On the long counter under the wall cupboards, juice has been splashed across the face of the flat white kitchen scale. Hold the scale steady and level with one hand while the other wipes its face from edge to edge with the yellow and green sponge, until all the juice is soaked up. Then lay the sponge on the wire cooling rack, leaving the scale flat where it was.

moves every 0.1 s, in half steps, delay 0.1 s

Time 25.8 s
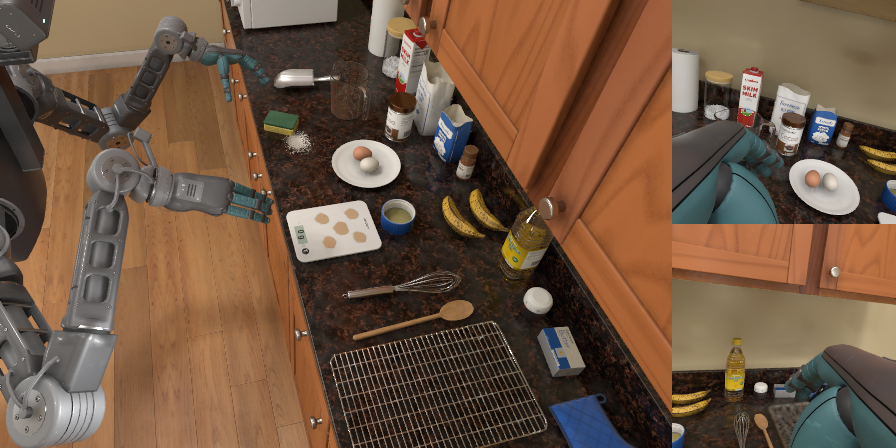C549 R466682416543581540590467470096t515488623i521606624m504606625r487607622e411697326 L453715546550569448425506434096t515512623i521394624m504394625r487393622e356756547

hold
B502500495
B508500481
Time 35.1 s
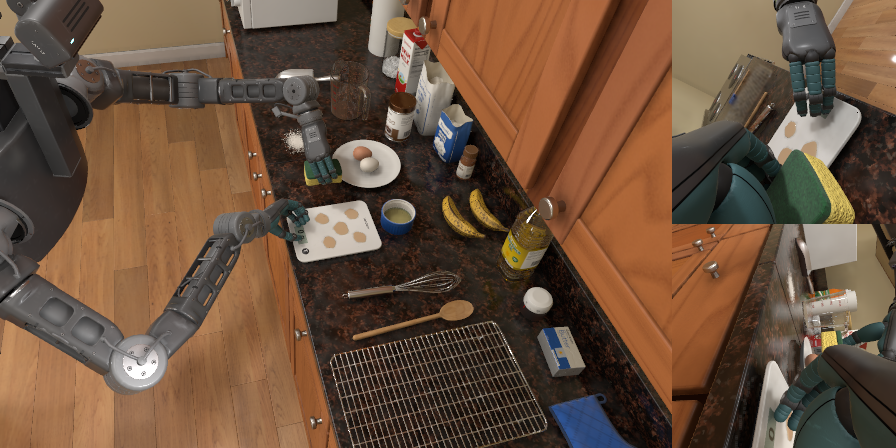C549 R490765470570571505505487599029t512525624i521568625m504569625r488570622e421735362 L506754507535594498488507599044t516486625i521428626m504428626r487432622e408733564

L537522423499488498500
Rt507500500 L530522437499490498500
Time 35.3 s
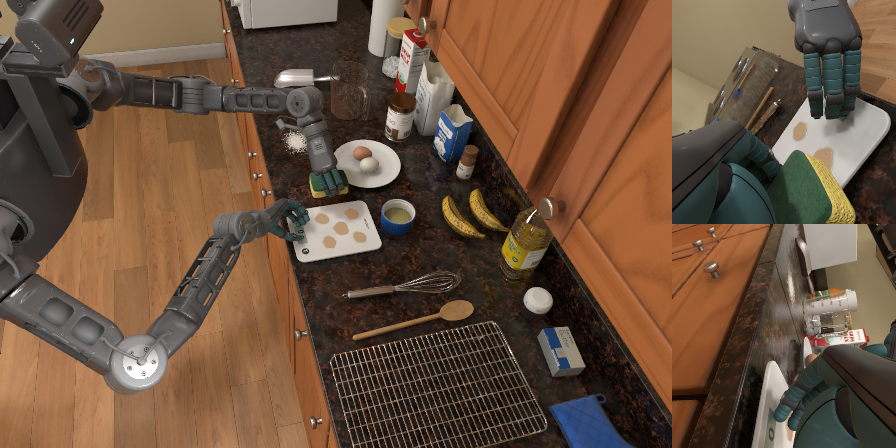C549 R490765470570571505505488599029t513525624i521568625m504569625r488570622e421735362 L510756499535594499484507598046t516488625i521427626m504428626r487432622e412734559

Rt508500501i501503501 L521516455499492498500t499494499
L511510475
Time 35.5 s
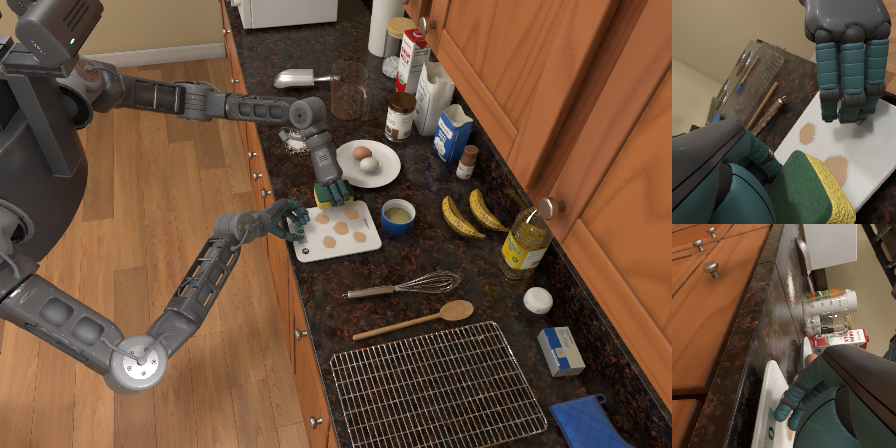C549 R490764470570571505505487599029t513525624i521569625m504569625r488570622e421735362 L513758492536593500480508598046t516488625i521427626m504428626r487432622e416735553

hold
Rt509499500i501503500 L500502500
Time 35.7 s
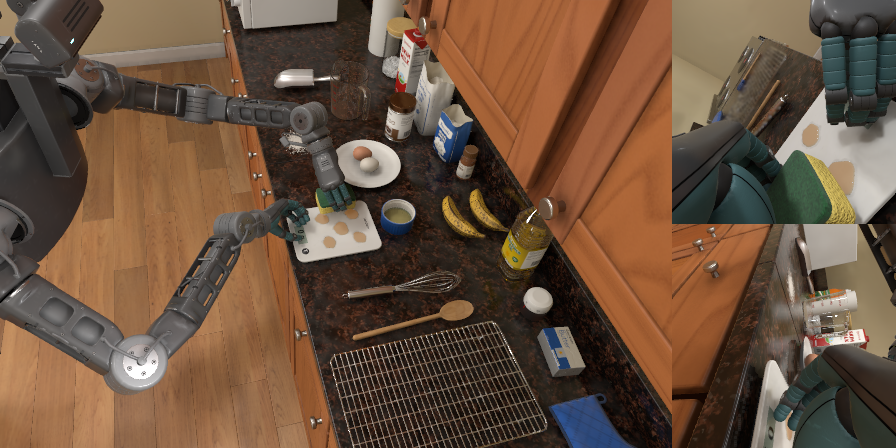C549 R490764470570571505505488599029t513525625i521569626m504569625r488570622e421735361 L514759490536593500480508598046t516488624i521427626m504428626r487432622e416735552

hold
hold
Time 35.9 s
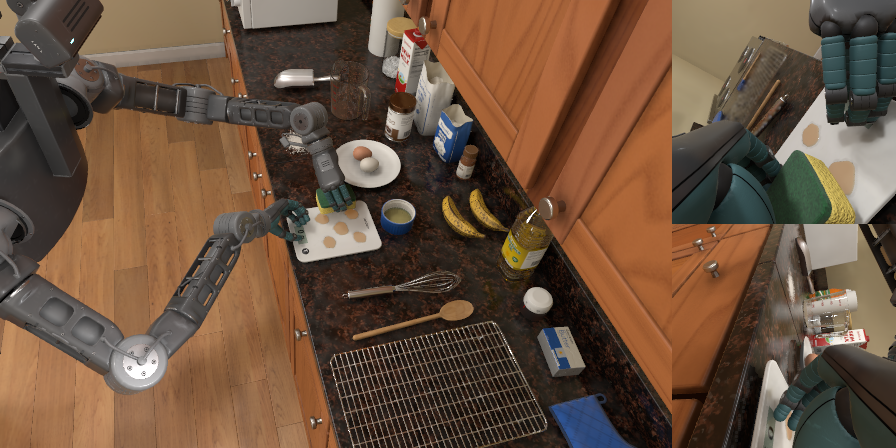C549 R490764470570571505505488599029t513525624i521569625m504569625r488570622e421735361 L514759491536593500480508598046t516488624i521427626m504428626r487432622e416736552

Rt509499500
hold
